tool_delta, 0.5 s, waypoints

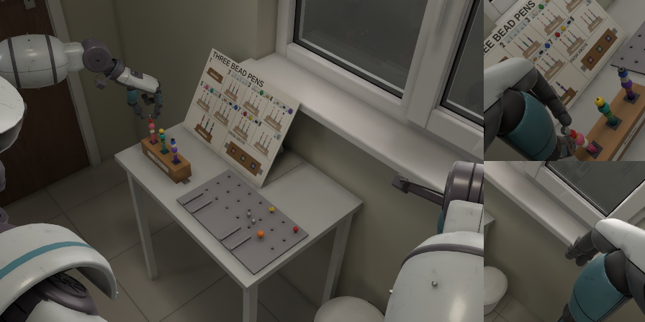R 345 648 507, -1 100 -1, 64 1 77, 119, tips 21 -14 152, 30 130 154, 6 130 155. L -293 935 1261, 4 100 2, -97 4 -24, 7, tips 20 -38 153, 26 -75 155, 9 -56 87. Base. Camera 1823, 0 67 74, 100 0 0

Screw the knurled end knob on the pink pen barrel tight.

R500500500 L500500500500500500493t503486498i500515496m500500500 B500500500
